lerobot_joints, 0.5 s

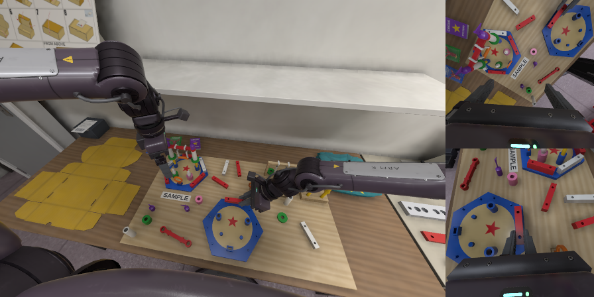R joints 99 42 -127 116 -27 5 70, 397 -24 51, 0 57 -82, 100 0 0, 15. L joints 146 51 -131 123 -77 30 93, 403 240 249, 0 0 -100, -87 -50 0, 110. Torso joints 689. Base. Camera 134 13 620, 68 11 -73, 16 -99 0
{"right_j1.pos": 98.7, "right_j2.pos": 42.0, "right_j3.pos": -126.7, "right_j4.pos": 116.3, "right_j5.pos": -26.6, "right_j6.pos": 5.1, "right_j7.pos": 69.5, "right_grip.pos": 13, "left_j1.pos": 145.7, "left_j2.pos": 51.0, "left_j3.pos": -131.3, "left_j4.pos": 122.5, "left_j5.pos": -77.2, "left_j6.pos": 29.7, "left_j7.pos": 92.7, "left_grip.pos": 100, "t1.pos": 689.1, "forward.pos": 0.0, "left.pos": 0.0, "turn_left.pos": 0.0}

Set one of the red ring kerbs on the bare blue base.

{"right_j1.pos": 97.3, "right_j2.pos": 41.3, "right_j3.pos": -127.0, "right_j4.pos": 115.0, "right_j5.pos": -25.9, "right_j6.pos": 5.0, "right_j7.pos": 68.2, "right_grip.pos": 0, "left_j1.pos": 145.7, "left_j2.pos": 51.0, "left_j3.pos": -131.2, "left_j4.pos": 122.5, "left_j5.pos": -77.2, "left_j6.pos": 29.7, "left_j7.pos": 92.7, "left_grip.pos": 100, "t1.pos": 689.1, "forward.pos": 0.1, "left.pos": 0.0, "turn_left.pos": 0.0}
